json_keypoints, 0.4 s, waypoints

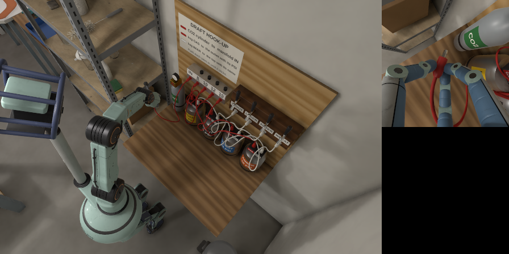R 486 220 257, 43 24 -87, 50 -87 1, 7, tips 0 -24 145, 6 1 147, -4 2 146. Base. Camera 4 -505 1444, 36 33 -87, 68 -74 0
{"arm": {"points": [433.8, 191.5, 361.7, 479.1, 231.5, 257.1, 492.5, 208.3, 257.5], "thumb": [0.0, -23.8, 145.5], "index": [5.6, 1.4, 147.2], "middle": [-4.2, 2.0, 146.1]}, "base": [0.0, 0.0, 0.000]}

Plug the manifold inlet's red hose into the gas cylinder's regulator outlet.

{"arm": {"points": [436.2, 201.9, 385.7, 495.7, 237.0, 285.3, 505.2, 195.4, 285.5], "thumb": [0.0, -2.6, 135.3], "index": [-24.5, -13.6, 122.1], "middle": [23.1, -13.0, 122.9]}, "base": [-0.1, 0.0, 0.000]}
